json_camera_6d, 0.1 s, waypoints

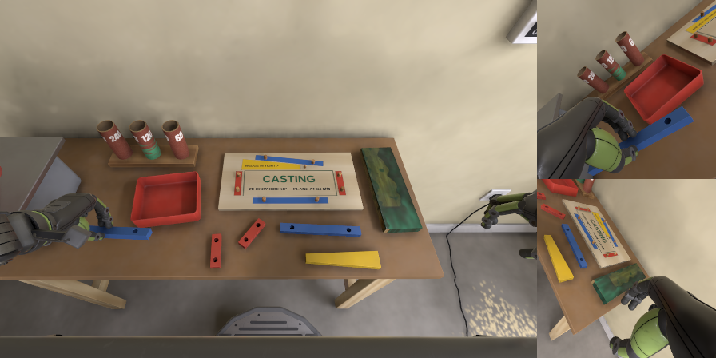R 419 99 455, 1 55 83, -50 -72 48, 50, tips 15 14 124, 24 79 125, 6 79 125, -10 40 66, -22 39 60. L -356 105 558, 1 56 83, 1 83 -56, 12, tips 14 -32 124, 24 -57 125, 6 -61 126, -10 -41 58, -21 -40 53. Base. Head 0 56. Camera 1400, 0 -56 -83
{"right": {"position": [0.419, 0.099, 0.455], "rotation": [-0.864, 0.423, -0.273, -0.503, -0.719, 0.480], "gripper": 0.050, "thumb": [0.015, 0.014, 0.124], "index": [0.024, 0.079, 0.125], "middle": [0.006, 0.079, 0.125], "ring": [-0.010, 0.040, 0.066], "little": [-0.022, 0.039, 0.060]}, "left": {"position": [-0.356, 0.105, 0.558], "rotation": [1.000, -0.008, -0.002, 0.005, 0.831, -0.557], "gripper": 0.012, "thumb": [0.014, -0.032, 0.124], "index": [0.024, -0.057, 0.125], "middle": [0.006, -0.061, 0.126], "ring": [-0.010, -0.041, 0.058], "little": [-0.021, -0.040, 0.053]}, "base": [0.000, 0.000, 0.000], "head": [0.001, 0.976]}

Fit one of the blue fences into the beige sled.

{"right": {"position": [0.419, 0.099, 0.456], "rotation": [-0.863, 0.429, -0.266, -0.505, -0.719, 0.477], "gripper": 0.050, "thumb": [0.015, 0.014, 0.124], "index": [0.024, 0.079, 0.125], "middle": [0.006, 0.079, 0.125], "ring": [-0.010, 0.040, 0.066], "little": [-0.021, 0.039, 0.060]}, "left": {"position": [-0.323, 0.077, 0.567], "rotation": [1.000, 0.005, 0.001, -0.004, 0.830, -0.558], "gripper": 0.000, "thumb": [0.017, -0.049, 0.119], "index": [0.022, -0.049, 0.122], "middle": [0.005, -0.051, 0.121], "ring": [-0.010, -0.041, 0.058], "little": [-0.021, -0.040, 0.053]}, "base": [0.000, 0.000, 0.000], "head": [0.016, 0.972]}
